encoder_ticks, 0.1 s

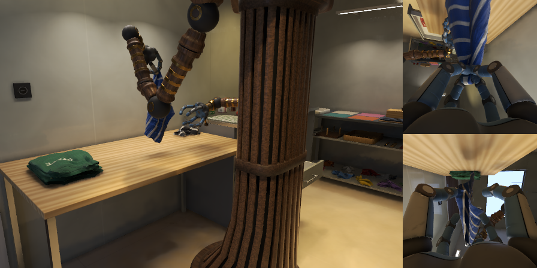R joints -100 -35 84 89 107 -69 -133, 600 -136 1004, 11 95 -31, -68 29 67, 84, tips 0 -51 179, 51 0 179, 0 52 179, -52 0 178. L joints 15 27 -11 126 61 -115 -73, 618 82 1309, 25 -72 -65, 51 67 -54, 2, tips 0 12 175, 9 2 173, 2 -10 174, -10 3 174. Torso joints 550. Base. Camera -752 1102 1319, 68 -70 -22, -71 -70 0
909,1655,3007,3061,3262,1262,536,84,0,-51,179,51,0,179,0,52,179,-52,0,178,2223,2358,1918,3481,2747,735,1218,2,0,12,175,9,2,173,2,-10,174,-10,3,174,550,0,0,2048

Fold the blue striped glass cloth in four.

861,1660,3054,3023,3263,1219,517,84,0,-52,179,51,0,179,0,52,179,-52,0,179,2270,2375,1872,3448,2817,739,1179,0,0,-10,158,-22,0,147,0,24,146,23,0,146,550,0,0,2048
